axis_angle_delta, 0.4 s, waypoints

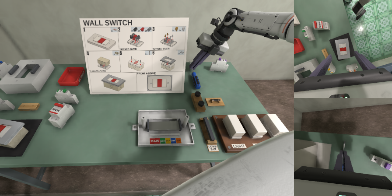R 589 -501 31, 30 24 -93, -38 -86 -34, 4. L 549 313 157, 0 0 -100, -82 57 0, 95. Base. Head -25 48. Camera 142 -33 456, 61 -28 -74, -42 -91 0

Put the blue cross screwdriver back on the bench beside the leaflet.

right position: 0.1 0.2 -1.0; rotation: 0.45 0.52 -0.73 0.3; gripper: 1.6
left position: -0.1 0.0 -0.1; rotation: -0.85 0.42 0.32 0.3
base: 0.0 0.0 0.0
head: 0.1 0.0
